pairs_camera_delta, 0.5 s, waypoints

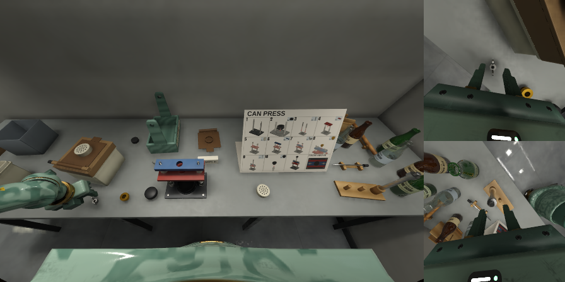R 709 87 461, -1 63 78, -50 67 -55, 38. L -492 224 575, -13 44 89, 84 -42 33, 40. Base. Head 0 52. Camera 1428, 0 -62 -78

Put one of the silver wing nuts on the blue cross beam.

R: position x=+0 y=+0 z=+0 | L: position x=-2 y=+26 z=+32 rotation rx=+0.2 ry=+0.3 rz=-0.2 | base forward=+0 left=+0 turn_left=+0.0
